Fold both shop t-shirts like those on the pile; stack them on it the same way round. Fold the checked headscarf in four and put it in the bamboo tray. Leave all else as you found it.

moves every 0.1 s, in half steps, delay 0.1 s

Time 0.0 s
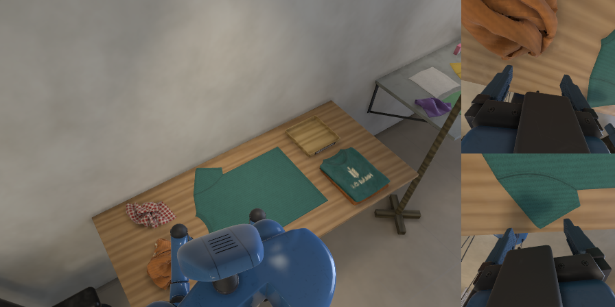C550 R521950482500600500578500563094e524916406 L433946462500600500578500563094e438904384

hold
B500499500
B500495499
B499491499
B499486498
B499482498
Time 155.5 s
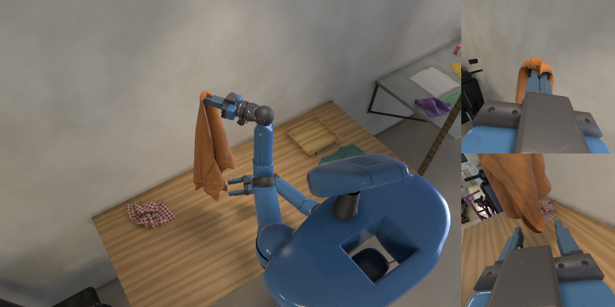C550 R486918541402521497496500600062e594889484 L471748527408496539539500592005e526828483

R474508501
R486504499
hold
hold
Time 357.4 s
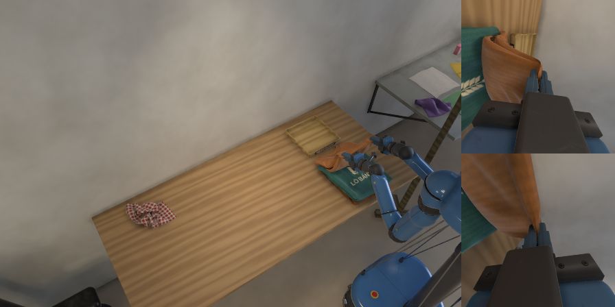C550 R692923622452539578480408533007e776923527 L647923594452539578480408534007e691923475

R530554453498498498500 L528554453498500498500
R528552455 L528552455498500498500
R526552455498500498500 L528552457498500498500
R526552457498500498500 L526552457498500498500
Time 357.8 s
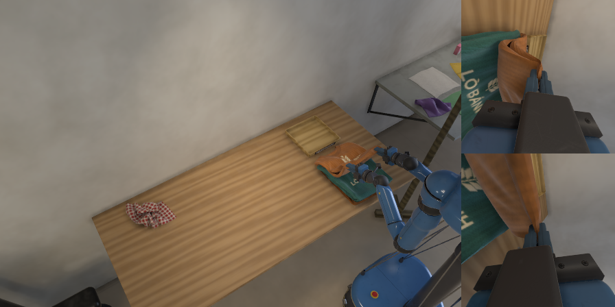C550 R699934612452541577479409535007e786924517 L653934584452541578479409535007e694924462

R526550459498500498500 L524550459498500498500
R524546461498500498500 L522546462498500498500
R523542464498500498500 L523544464
R521540466498500498500 L523540466498500498500
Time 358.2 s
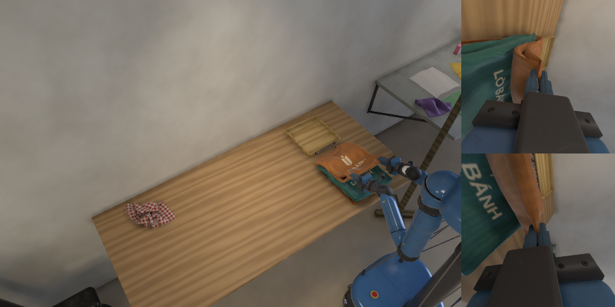C550 R704945603452543577477410536007e795923511 L659945575453543577478410537007e695923452

R519538468498500498500 L521538466
R519536470498500498500 L517534468498500498500
R517532472 L515530472
R515528472 L516528474
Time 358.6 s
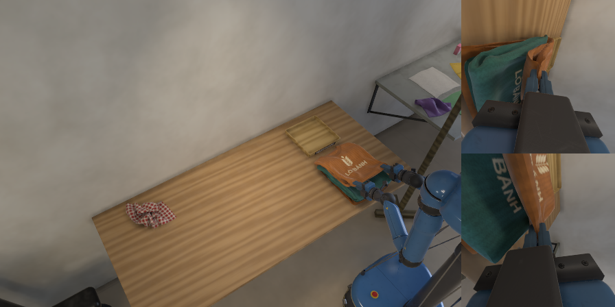C550 R709953596453544576477410538007e801922507 L663953568453544576477410538007e695922444

R514524477498500498500 L516526476498500498500
R514524477 L516524476
R512520479 L512520479
R512518481498500498500 L512518481500500498500
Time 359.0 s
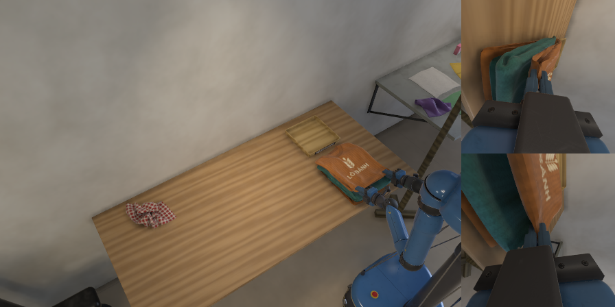C550 R712959591453545576476411539007e807920505 L666959562453546576477411539007e694921439

R512516481 L512516483
R510516483 L510516483498500498500
R507510489 L507510487
hold
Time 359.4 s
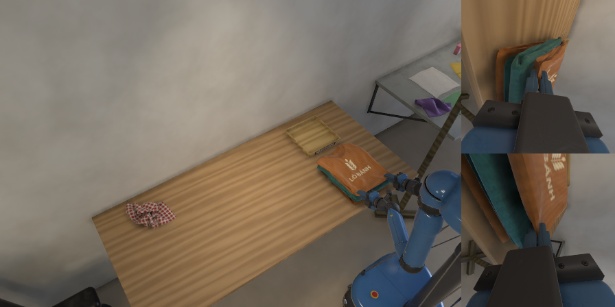C550 R714963587454546575475411539007e809920505 L669963559454547576476412540007e693921436

L500500500
hold
hold
hold
hold
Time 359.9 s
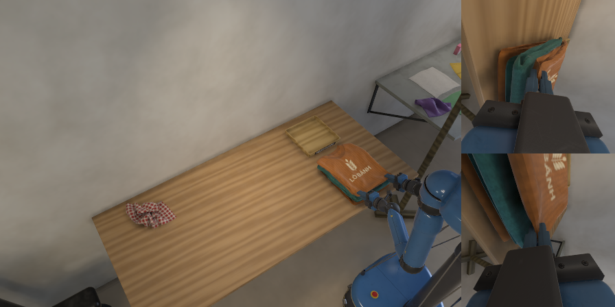C550 R714963587453546575476411539007e810919504 L669963559454547575476412540007e693920436

hold
R502504496 L502504498
R501508494 L503508494
R503512492 L505512491
R505514489 L505514489
R505512491 L505512489
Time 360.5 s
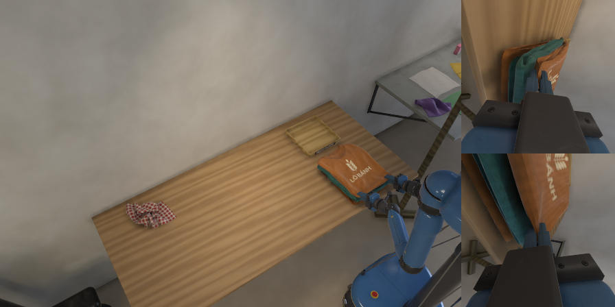C550 R714964586453547575476411540007e810919505 L669964558454547575476412540007e692920435

R503508494 L503508494
R502506496 L502504496
R502502498
hold
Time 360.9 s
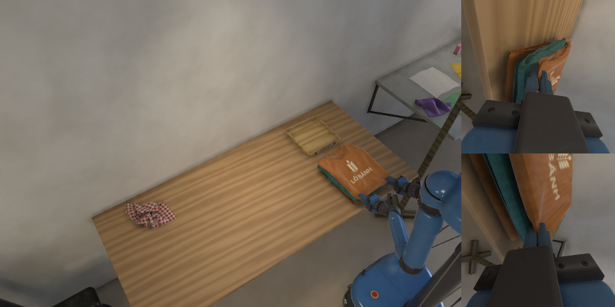C550 R715966585453546575476411539007e811919505 L670966557454547576476411540007e692920435

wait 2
R500498500500500500506 L500498502500500500505
R498496502500500500511 L498496502500500500511
R498494504 L498494502
R498494502500500500520 L498494502500498500520
